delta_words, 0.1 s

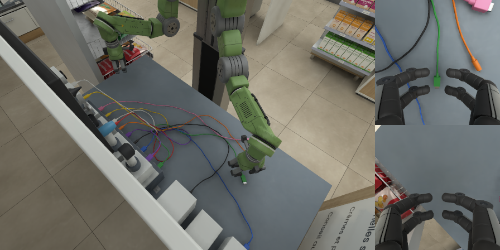R -341 750 800, 0 100 0, 21 0 -98, 15, tips 19 -16 130, 18 16 130, -18 16 131, -18 -16 131. L 229 783 267, 0 100 0, 98 0 18, 28, tips 19 22 130, 18 -22 130, -18 -21 130, -18 22 130. Base. Camera 821, 0 85 52, 100 -1 0

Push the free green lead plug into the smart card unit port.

R right 0 close 1t500500500i500500500m500500500r500499500 L down 21 near 2 open 1t500500500i500500500m500500500r500500500
